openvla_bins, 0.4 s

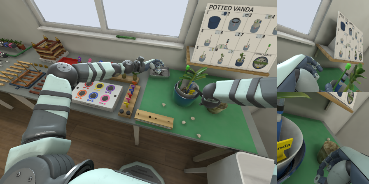R 373 69 644, -10 40 91, 96 -22 20, 0, tips 14 32 91, 16 43 92, 5 36 62, -8 34 56. L 140 -131 621, 90 44 -2, -37 73 -58, 21, tips 14 -16 90, 14 -62 92, 5 -37 63, -8 -34 56. Base. Head 15 51. Camera 1445, 0 -62 -78

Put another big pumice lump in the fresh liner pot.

123 154 118 116 139 136 23 128 119 129 127 138 128 128 128 128 128 128 128 128 128 128 128 128 128 67 128 128 128 128 128 128 128 128 128 128 128 128 128 128 128 128 128
